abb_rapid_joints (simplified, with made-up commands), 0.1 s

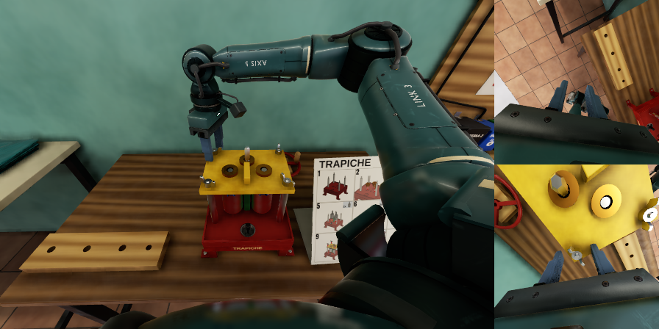R joints 115 37 -110 92 -70 86 11, 492 -181 261, 0 0 -100, -64 77 0, 52. L joints 127 80 -90 128 -76 109 -112, 334 342 356, 25 8 -96, 34 -94 1, 34. Torso joints 327. Base. Head -32 40. Camera 102 -45 545, 66 -40 -64, -53 -85 0
T_ROB_R: MoveAbsJ [115.2,37.0,-109.9,91.9,-70.4,85.5,10.8], v10, fine, tool0;
T_ROB_R: g_MoveTo 51.9;
T_ROB_L: MoveAbsJ [126.6,80.3,-89.6,127.6,-76.5,108.6,-112.0], v10, fine, tool0;
T_ROB_L: g_MoveTo 34.0;
Set_torso [326.6];
Set_base [0.0,0.0,0.0];
Set_head [-31.7,39.6];

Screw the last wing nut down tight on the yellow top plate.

T_ROB_R: MoveAbsJ [113.9,37.2,-108.3,91.9,-71.5,86.5,-16.3], v80, fine, tool0;
T_ROB_L: MoveAbsJ [126.6,80.3,-89.6,127.7,-76.5,108.6,-112.0], v10, fine, tool0;
